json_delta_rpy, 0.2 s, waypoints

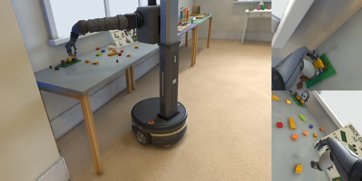R 469 -123 903, 0 0 -100, 70 71 0, 46, tips 15 16 124, 23 77 126, 6 77 125, -10 40 66, -21 40 59. L 582 465 817, -24 12 -96, -93 -33 19, 26, tips 15 -25 124, 24 -66 125, 6 -66 125, -10 -42 56, -22 -42 51. Base. Camera -1044 1208 1266, 67 -60 -44, -69 -72 -6

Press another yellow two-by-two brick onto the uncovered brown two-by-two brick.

{"right": {"position": {"x": 0.0, "y": 0.5, "z": 0.1}, "rotation": {"roll": -0.1, "pitch": 0.0, "yaw": -0.5}, "grip": 0.49, "thumb": {"thumb_x": 0.2, "thumb_y": 0.6, "thumb_z": 0.0}, "index": {"index_x": 0.0, "index_y": 0.1, "index_z": 0.0}, "middle": {"middle_x": 0.0, "middle_y": 0.1, "middle_z": 0.0}, "ring": {"ring_x": 0.0, "ring_y": 0.1, "ring_z": -1.0}, "little": {"little_x": 0.3, "little_y": 0.0, "little_z": 0.2}}, "left": {"position": {"x": -1.4, "y": -1.4, "z": -8.0}, "rotation": {"roll": -0.2, "pitch": -0.7, "yaw": 0.5}, "grip": 0.12, "thumb": {"thumb_x": 2.9, "thumb_y": -30.7, "thumb_z": -11.4}, "index": {"index_x": -2.5, "index_y": 15.6, "index_z": -5.0}, "middle": {"middle_x": 0.0, "middle_y": 14.2, "middle_z": -6.3}, "ring": {"ring_x": 0.7, "ring_y": 0.9, "ring_z": 0.9}, "little": {"little_x": 0.4, "little_y": 0.0, "little_z": -0.1}}}
